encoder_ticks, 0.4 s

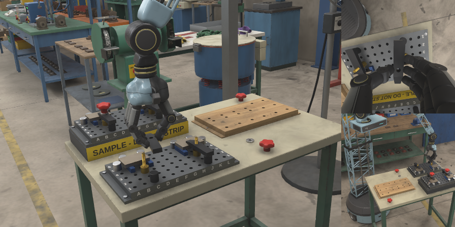R joints -26 68 15 83 -27 33 1, 663 439 132, 0 -1 -100, 59 81 0, 20, tips 0 -21 174, 30 21 177, 0 22 178, -30 21 177. Torso joints 841. Camera -29 1169 570, 60 -72 -35, -78 -63 -6
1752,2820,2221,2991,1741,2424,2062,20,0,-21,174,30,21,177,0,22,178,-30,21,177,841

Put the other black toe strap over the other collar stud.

1762,2861,2266,2935,1684,2454,1936,5,0,-2,166,30,9,173,0,9,173,-30,10,173,841
